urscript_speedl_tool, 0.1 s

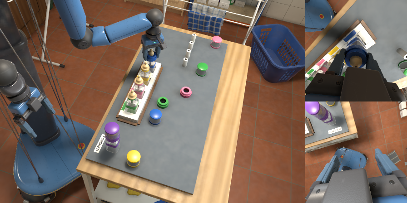R -318 840 527, 30 95 -13, -40 0 -92, 94. L 64 974 1016, 0 100 0, 94 0 35, 54. Base. Camera 1950, 6 80 60, 100 -7 0

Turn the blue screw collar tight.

speedl(in_tool([0.000, 0.000, 0.000, 0.00, 0.00, 0.00]), a=5) # right
rq_move(0) # right
speedl(in_tool([0.000, 0.000, 0.000, 0.02, 0.02, 1.90]), a=5) # left
rq_move(137) # left
set_base([0.000, 0.000, 0.00])
